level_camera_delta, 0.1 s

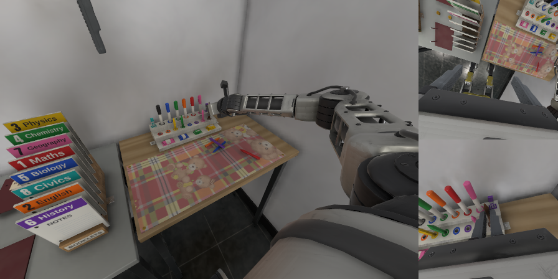R 5 360 659, -43 50 75, 87 0 50, 10. L -219 40 241, 0 100 0, 81 0 58, 110. Base. Head -36 40. Camera 460, 0 64 77, 100 0 0

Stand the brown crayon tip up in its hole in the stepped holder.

R501508500500500500498 L500500500 B500500500 E500499
